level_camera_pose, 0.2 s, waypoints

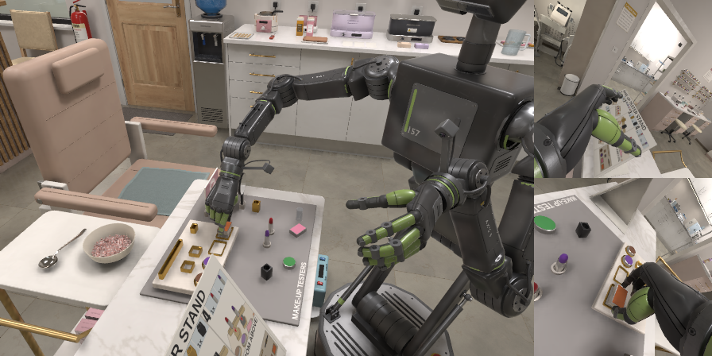R -108 678 764, -12 99 -1, -23 -4 -97, 25, tips 15 19 124, 15 74 125, 6 44 67, -10 41 59, -21 40 54. L 150 359 415, -96 29 2, 7 17 98, 96, tips 15 12 123, 21 -106 124, 4 -106 125, -13 -107 122, -28 -104 102. Base. Camera 738, 1 56 83, 100 -2 0
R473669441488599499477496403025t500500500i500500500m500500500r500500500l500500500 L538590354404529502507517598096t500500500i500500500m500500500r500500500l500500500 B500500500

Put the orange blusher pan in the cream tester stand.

R473669441488599499477496403009t501514498i501487498m500500498r499501497l500501498
